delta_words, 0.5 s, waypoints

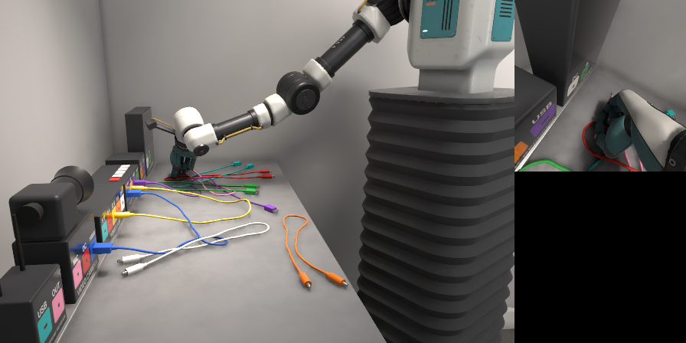R -257 357 1219, -24 97 -2, -10 0 99, 0, tips 18 38 106, 19 51 108, 6 43 73, -10 40 66, -21 39 59. Base. Camera 1132, 0 26 96, 100 0 0

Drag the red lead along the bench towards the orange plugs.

R left 1 up 9t506531473i508472471m500500495r500500496l501501496 B500500500
